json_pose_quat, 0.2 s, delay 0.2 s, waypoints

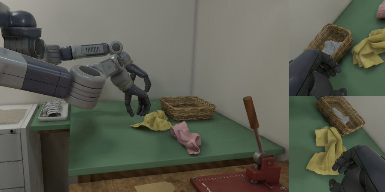R 478 294 78, 1 5 -100, 81 58 4, 20, tips 16 33 122, 21 66 125, 4 69 125, -12 71 121, -27 73 110. L 500 522 123, 4 -1 -100, -99 14 -4, 34, tips 15 -22 124, 21 -71 125, 4 -71 125, -12 -72 122, -28 -74 110. Base. Camera 471 -773 385, 4 98 -21, 100 -4 2
{"right": {"position": [0.478, 0.294, 0.078], "rotation": [0.006, -0.457, -0.889, -0.023], "gripper": 0.020, "thumb": [0.016, 0.033, 0.122], "index": [0.021, 0.066, 0.125], "middle": [0.004, 0.069, 0.125], "ring": [-0.012, 0.071, 0.121], "little": [-0.027, 0.073, 0.110]}, "left": {"position": [0.500, 0.522, 0.123], "rotation": [0.011, -0.656, 0.754, -0.017], "gripper": 0.034, "thumb": [0.015, -0.022, 0.124], "index": [0.021, -0.071, 0.125], "middle": [0.004, -0.071, 0.125], "ring": [-0.012, -0.072, 0.122], "little": [-0.028, -0.074, 0.110]}, "base": [0.000, 0.000, 0.000]}

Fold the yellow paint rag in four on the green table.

{"right": {"position": [0.479, 0.339, 0.048], "rotation": [0.006, -0.441, -0.897, -0.027], "gripper": 0.032, "thumb": [0.015, 0.023, 0.124], "index": [0.021, 0.070, 0.125], "middle": [0.004, 0.070, 0.126], "ring": [-0.013, 0.072, 0.121], "little": [-0.027, 0.074, 0.110]}, "left": {"position": [0.499, 0.523, 0.123], "rotation": [0.012, -0.658, 0.753, -0.016], "little": [-0.027, -0.074, 0.110]}}
